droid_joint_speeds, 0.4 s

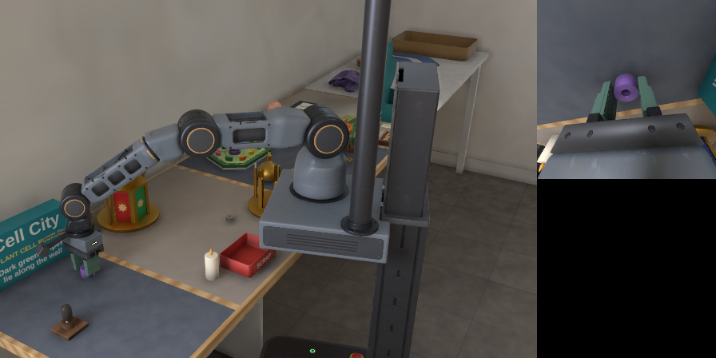R joints -26 79 43 0 58 -41, 616 270 829, 0 0 -100, 92 -40 0, 35. Torso joints 577. Base. Camera -102 1370 1693, 19 -87 -45, -98 -22 0

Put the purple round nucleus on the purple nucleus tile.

[0.00, -0.04, 0.04, 0.00, 0.01, 0.00, 1.00, 0.000, 0.000, 0.000, 0.000]
